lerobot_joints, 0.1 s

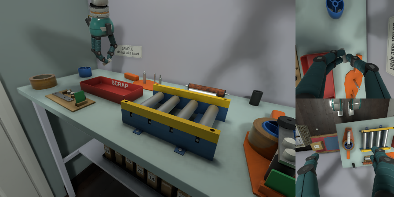R joints 132 51 -69 109 113 -98 0, 408 -33 268, 0 0 -100, 0 100 0, 126, tips 0 -75 146, 12 74 147, -12 74 147. L joints 73 100 -52 95 -98 73 19, 524 540 99, 20 23 -95, 98 -6 19, 4, tips 0 11 145, 12 -7 145, -12 -12 147. Torso joints 360. Base. Camera 165 56 190, 72 55 -42, 61 -79 0
{"right_j1.pos": 132.2, "right_j2.pos": 51.4, "right_j3.pos": -68.8, "right_j4.pos": 109.3, "right_j5.pos": 113.0, "right_j6.pos": -97.7, "right_j7.pos": 0.1, "right_grip.pos": 100, "right_thumb_x.pos": 0.0, "right_thumb_y.pos": -74.9, "right_thumb_z.pos": 145.6, "right_index_x.pos": 11.5, "right_index_y.pos": 73.6, "right_index_z.pos": 146.7, "right_middle_x.pos": -11.5, "right_middle_y.pos": 73.6, "right_middle_z.pos": 146.7, "left_j1.pos": 72.8, "left_j2.pos": 100.2, "left_j3.pos": -52.0, "left_j4.pos": 95.2, "left_j5.pos": -97.9, "left_j6.pos": 72.7, "left_j7.pos": 18.7, "left_grip.pos": 3, "left_thumb_x.pos": 0.0, "left_thumb_y.pos": 11.5, "left_thumb_z.pos": 145.3, "left_index_x.pos": 11.5, "left_index_y.pos": -7.1, "left_index_z.pos": 145.4, "left_middle_x.pos": -11.5, "left_middle_y.pos": -11.5, "left_middle_z.pos": 146.9, "t1.pos": 360.0, "forward.pos": 0.0, "left.pos": 0.0, "turn_left.pos": 0.0}

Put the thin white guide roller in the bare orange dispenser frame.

{"right_j1.pos": 132.2, "right_j2.pos": 51.4, "right_j3.pos": -68.8, "right_j4.pos": 109.2, "right_j5.pos": 113.0, "right_j6.pos": -97.7, "right_j7.pos": 0.1, "right_grip.pos": 100, "right_thumb_x.pos": 0.0, "right_thumb_y.pos": -74.9, "right_thumb_z.pos": 145.6, "right_index_x.pos": 11.5, "right_index_y.pos": 73.6, "right_index_z.pos": 146.8, "right_middle_x.pos": -11.5, "right_middle_y.pos": 73.6, "right_middle_z.pos": 146.8, "left_j1.pos": 68.1, "left_j2.pos": 105.2, "left_j3.pos": -51.9, "left_j4.pos": 94.7, "left_j5.pos": -88.8, "left_j6.pos": 61.3, "left_j7.pos": 17.6, "left_grip.pos": 0, "left_thumb_x.pos": 0.0, "left_thumb_y.pos": 8.4, "left_thumb_z.pos": 143.6, "left_index_x.pos": 11.5, "left_index_y.pos": -7.2, "left_index_z.pos": 145.4, "left_middle_x.pos": -11.5, "left_middle_y.pos": -6.9, "left_middle_z.pos": 145.1, "t1.pos": 360.0, "forward.pos": -0.1, "left.pos": 0.2, "turn_left.pos": 0.0}
